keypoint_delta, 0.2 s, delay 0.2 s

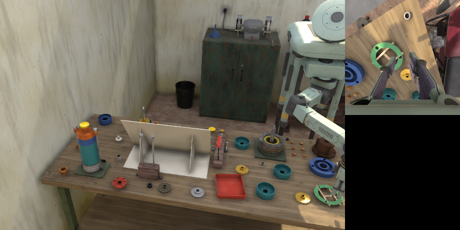R 747 1022 982, 0 100 1, -62 1 -78, 34. Base. Camera 1142, 0 53 85, 100 0 0

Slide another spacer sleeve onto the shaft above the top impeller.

R556550444502501494498500497 B500500500
